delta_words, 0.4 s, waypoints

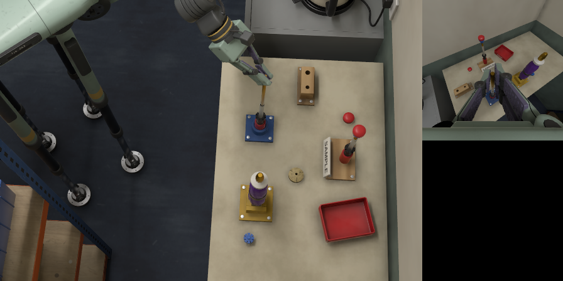R 79 1400 653, 63 65 -44, -57 0 -82, 7. Base. Camera 1753, -3 94 33, 100 3 0

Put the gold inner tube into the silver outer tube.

R left 1 down 13 close 7 B500500500
